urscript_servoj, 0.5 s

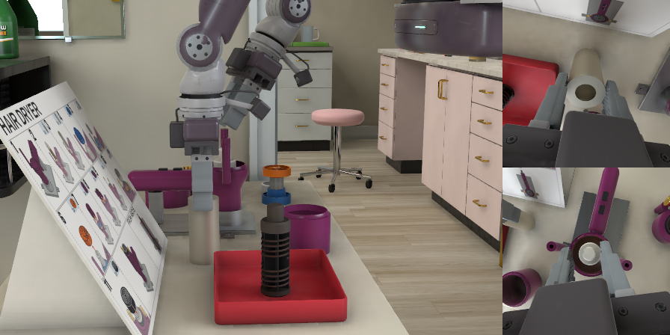R joints -24 36 31 107 2 -27 -1, 459 -15 190, 50 20 -84, 39 -92 1, 34. L joints -2 51 44 56 0 29 2, 502 177 98, 0 0 -100, 0 -100 0, 45. Torso joints 825. Base. Camera 499 1253 361, -6 -98 -20, -100 7 0
servoj([-0.4205, 0.6331, 0.5421, 1.8737, 0.0399, -0.4758, -0.0221]) # right
rq_move(162) # right
servoj([-0.0287, 0.8819, 0.7732, 0.9768, -0.0024, 0.5053, 0.0271]) # left
rq_move(134) # left
set_torso([0.825])
set_base([0.000, 0.000, 0.0000])

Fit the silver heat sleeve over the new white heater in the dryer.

servoj([-0.4178, 0.6089, 0.5342, 1.8871, 0.0379, -0.4550, -0.0235]) # right
rq_move(161) # left
set_base([0.000, 0.000, 0.0002])
